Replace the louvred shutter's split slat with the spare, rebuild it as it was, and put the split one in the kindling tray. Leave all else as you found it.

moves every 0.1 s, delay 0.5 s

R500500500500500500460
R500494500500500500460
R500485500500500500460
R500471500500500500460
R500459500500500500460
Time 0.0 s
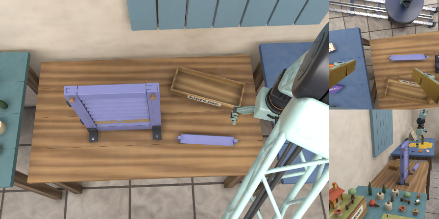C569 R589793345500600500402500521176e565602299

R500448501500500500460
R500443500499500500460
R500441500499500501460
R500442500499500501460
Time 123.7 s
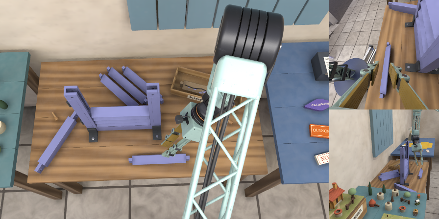C569 R505832332450582473494528596037e544645340

R495507498
R490515496
R486523494
R487525494
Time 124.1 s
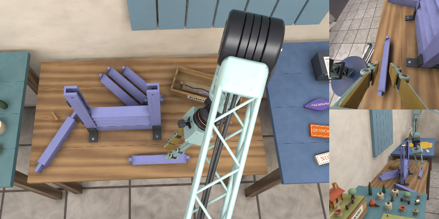C569 R506835331451583475495526596037e545648341

R489522494
R492516495
R496508498
R499503499
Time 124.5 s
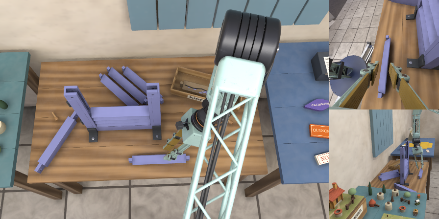C569 R503841330451584475495526596037e542652344

hold
hold
hold
R500500500500500500463
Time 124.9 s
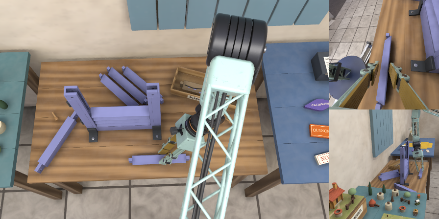C569 R499848328451584475495526596037e540659348

hold
hold
hold
hold
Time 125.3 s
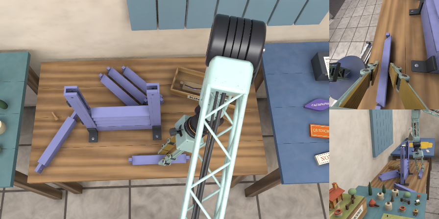C569 R499848328451584475495526596037e540659348

hold
hold
hold
R500490500
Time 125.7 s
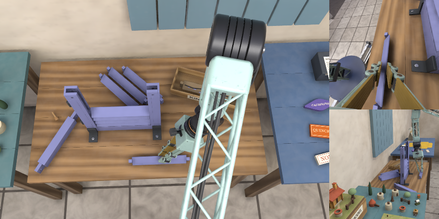C569 R499848328451584475495526596007e540659347

R499477501
R499459502499500500500
R498447504498500500500
R498438508495500500500
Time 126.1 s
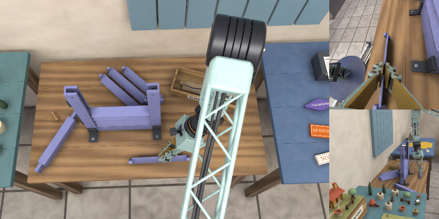C569 R499847328451584475495526596005e540659347

R496434510493500500500
R496432512492499500500
R495432512492499501500
R495432513493499501500
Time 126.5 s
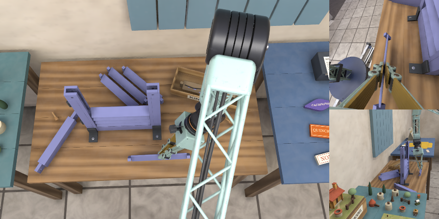C569 R499833329452584475496526597005e538644341

R496432512492499501500
R495432513493500501500
R493433513493500501500
R485436516
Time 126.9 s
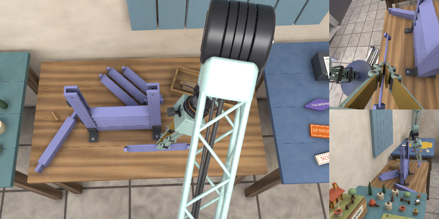C569 R497802334453583469497534594005e531622328

R476440519499499502500
R464448522503499502500
R455454525506500503500
R451460530505501503500
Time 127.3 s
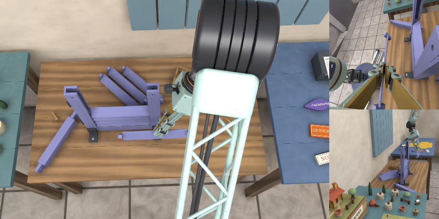C569 R495778338454581464497540592005e526605314

R453462533
R460465536498501502500
R467470536494501502500
R474483532491501502500
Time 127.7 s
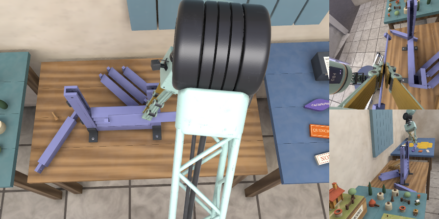C569 R482756347454582466496536593005e516594302

R481499525491501502500
R489512516
R496516507498501502500
R500511501
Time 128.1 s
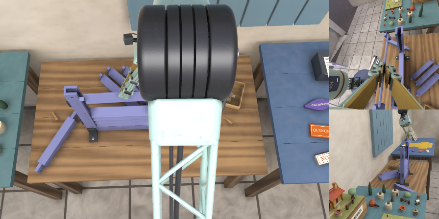C569 R464740362455582464497539592005e506594302

hold
R500500500
hold
hold
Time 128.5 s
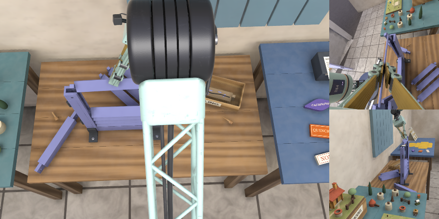C569 R459743368454578457496546589005e504603312

hold
R500503500500500499500
R500506500
R498506500
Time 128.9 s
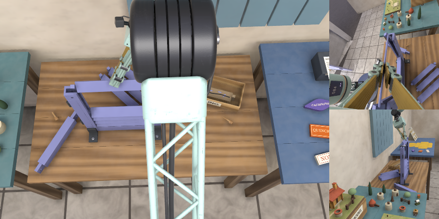C569 R460744368453578458497545589005e504603312

R497504500
R498504499500500502500
R500505498500500503500
R502505498497500502500
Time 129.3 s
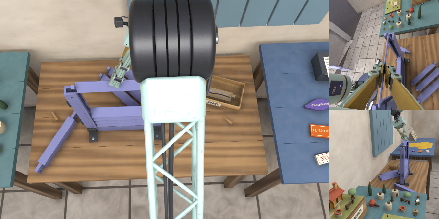C569 R459745368454578458497545589005e504603313

R502504499494500501500
R501506503488500500500
R501509505483500499500
R500515507480500500500
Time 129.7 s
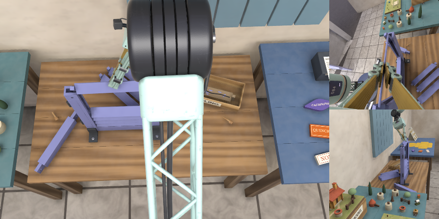C569 R459747367452577458496546589005e504604314

R499516506482500501500
R500511504489500501500
R500505501
R500500499500500500500
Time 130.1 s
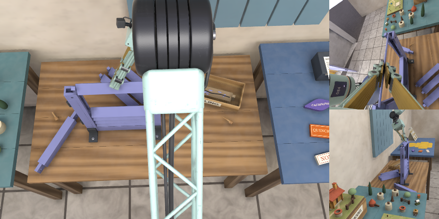C569 R459750369454570445497561579005e504613322

hold
hold
R500510500
R500523501
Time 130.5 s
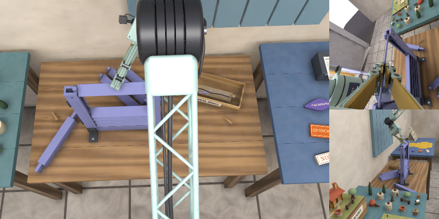C569 R459754370453561436496571570005e503627333

R500538500
R500545500
R500550500
R500550501
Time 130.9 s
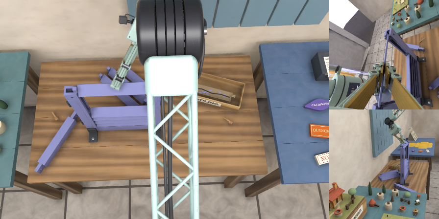C569 R459756370454561436496571571005e503627333

R500550500
R500547500
R500539500
R500529500
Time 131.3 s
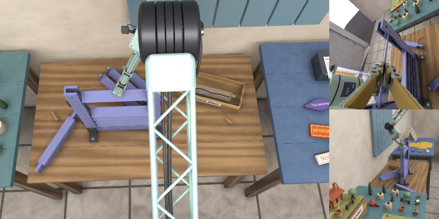C569 R459772370453560435496572569005e503639341

R500519500
R500512500
R500506500
hold
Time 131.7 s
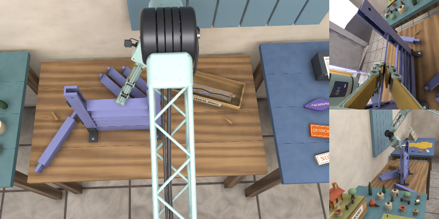C569 R459791370453560435495572569005e503652347

hold
hold
R500500500500500500510
hold
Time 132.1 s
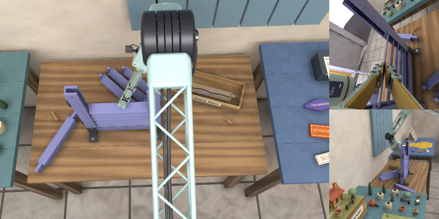C569 R459797370453561436496571570005e502655349

hold
hold
hold
hold
hold
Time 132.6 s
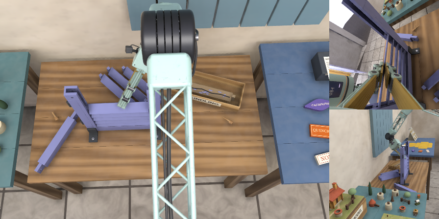C569 R459797370453561436496571570009e502655349

hold
R508495505
R517490512
R527486520500503500500
R530488524500506500500
R531501530500514500500
R529517536500521500500
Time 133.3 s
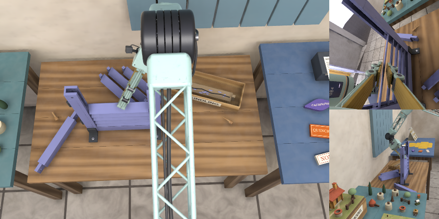C569 R460797371453561436496571570016e503655349

R524536539500523501500
R520547540501522501500
R516556538501520500500
R515557538501519500500
